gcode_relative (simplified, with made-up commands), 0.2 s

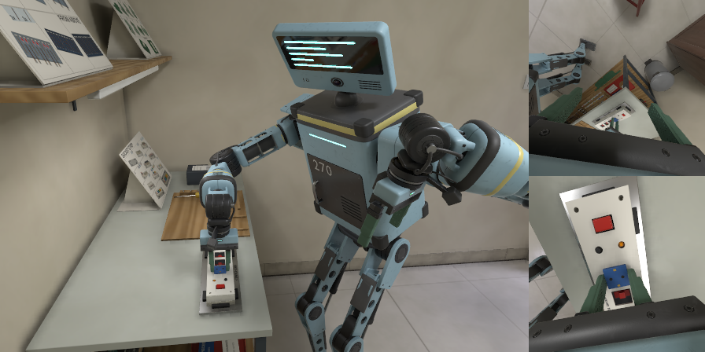R 499 -45 61, 0 0 -100, 91 -41 0, 36. L 341 401 363, 5 -25 -97, 98 18 0, 110. Base. Camera 881 819 715, -50 -79 -35, -85 52 2

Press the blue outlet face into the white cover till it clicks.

T1 G91 G1 X0.0 Y0.0 Z0.0 A0.0 B0.0 C0.0 S50.8
